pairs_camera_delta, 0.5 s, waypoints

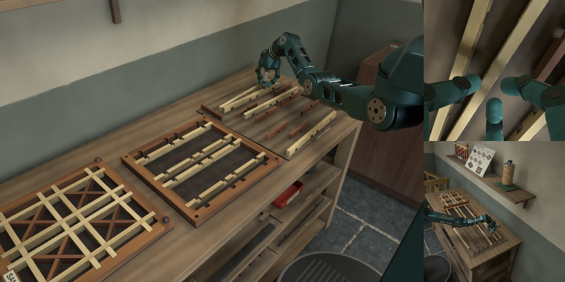R 239 -254 1476, -7 74 67, 65 55 -53, 21, tips 0 -25 152, 14 8 152, -14 8 152. Base. Camera 745, 0 -80 -60

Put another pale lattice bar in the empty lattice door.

position x=+0 y=+9 z=+5 grip=+2 thumb thumb_x=+0 thumb_y=-3 thumb_z=+0 index index_x=+0 index_y=+0 index_z=+0 middle middle_x=+0 middle_y=+0 middle_z=+0 | base forward=+0 left=+0 turn_left=+0.0
